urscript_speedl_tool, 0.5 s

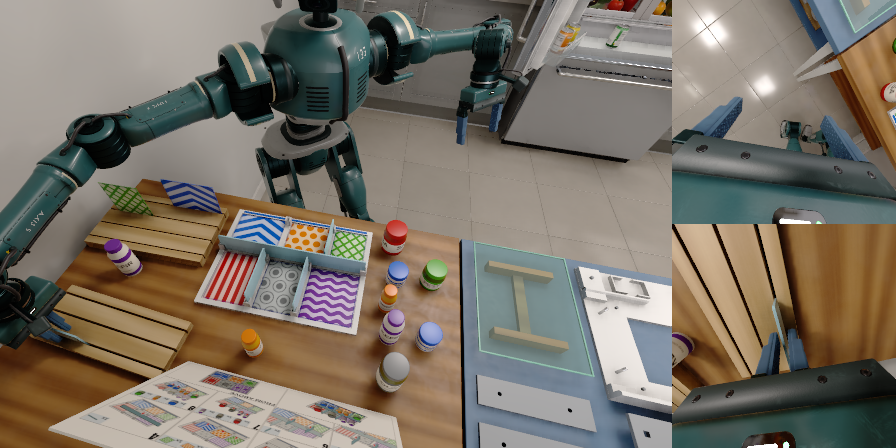R -526 662 240, 0 100 -1, -28 -1 -96, 13. L 391 526 733, 15 95 -26, -86 0 -51, 110. Base. Camera 710, 3 78 62, 100 -3 0

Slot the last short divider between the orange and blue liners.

speedl(in_tool([0.000, 0.001, 0.001, 0.00, 0.00, 0.00]), a=5) # right
rq_move(250) # right
speedl(in_tool([0.000, 0.000, 0.000, 0.00, 0.00, 0.00]), a=5) # left
rq_move(0) # left
set_base([0.000, 0.000, 0.000])
